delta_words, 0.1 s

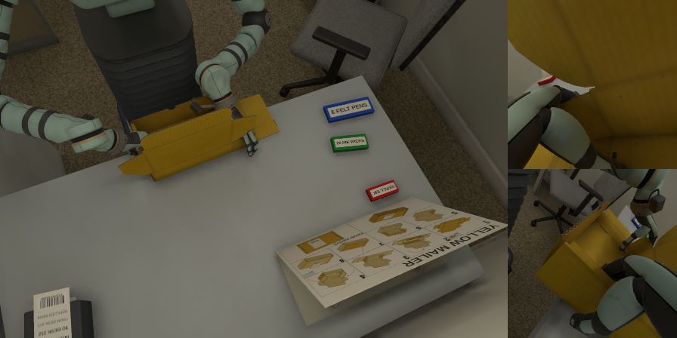R -249 931 426, -2 100 0, 93 2 38, 35, tips 12 15 104, 18 63 105, 4 63 105. L 7 939 452, -4 92 -39, -84 18 52, 81, tips 15 7 103, 18 -90 104, 3 -90 105. Base. Camera 1760, 6 93 38, 100 -6 0

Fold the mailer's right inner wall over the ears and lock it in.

R up 19 near 3 tipaway 1 tipright 2 close 1t500499500i500500500m499500500 L right 1 down 11 near 1 tipnear 1 tipright 2t493498500i500499500m500499501 B500500500
